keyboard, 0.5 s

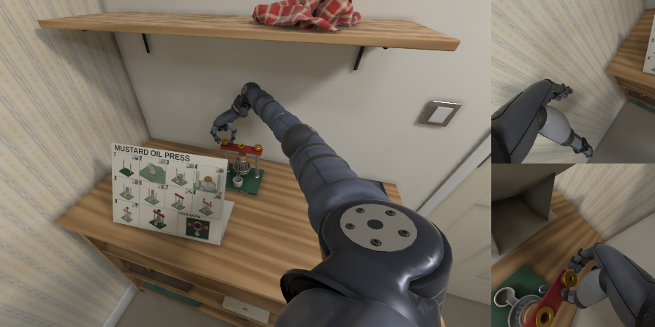R -86 476 696, 0 100 -1, -100 0 8, 37, tips 15 20 124, 23 73 125, 6 73 125, -10 40 66, -21 39 60. L -543 241 75, 0 100 0, 73 0 -68, 96, tips 15 12 123, 21 -106 124, 4 -106 125, -13 -107 122, -28 -104 102. Base. Head -47 41. Camera 669, 0 66 75, 100 0 0

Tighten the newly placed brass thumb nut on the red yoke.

R> d1 x9 thumb 0 2 0 index 0 -7 0 middle 0 -8 0
